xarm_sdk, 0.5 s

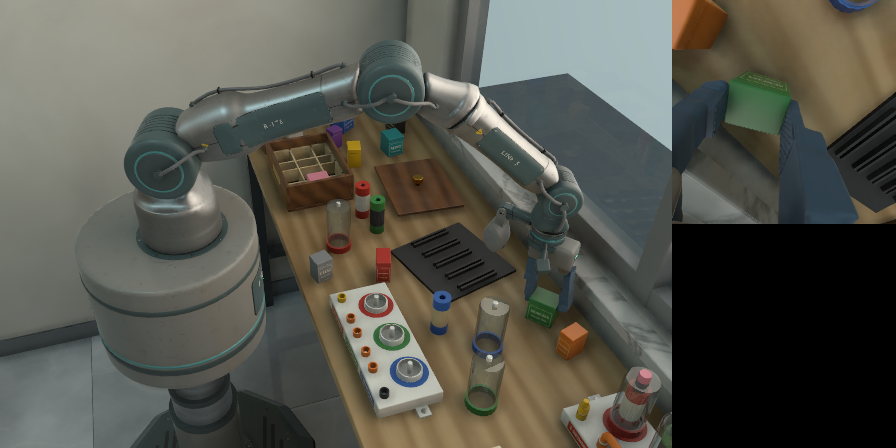R 719 -84 53, -1 -1 -100, -76 64 0, 54. Base. Camera 249 -1014 1000, 6 78 -62, 100 -9 -1
arm.set_servo_cartesian([719.5, -83.5, 53.1, 179.9, -0.7, -130.1])
arm.set_gripper_position(512)
base.move(0.0, 0.0, 0.0)

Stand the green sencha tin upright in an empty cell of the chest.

arm.set_servo_cartesian([695.0, -56.6, 154.0, 179.8, -0.5, -132.1])
arm.set_gripper_position(419)
base.move(0.2, -0.2, 0.0)
